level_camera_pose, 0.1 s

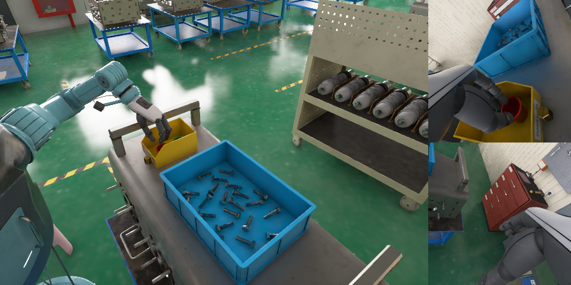R -320 279 -80, 0 100 0, 99 0 -17, 96, tips 15 -12 123, 21 106 124, 4 106 125. L -186 513 659, 10 99 -4, -94 10 34, 16, tips 15 -31 124, 21 -62 125, 4 -63 126. Camera 1408, -1 63 78, 100 1 0
R420570230500600500599500483096t500500500i500500500m500500500 L454628415510599496406510534016t500500500i500500500m500500500

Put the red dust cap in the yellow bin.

L454618415510599496406510534016
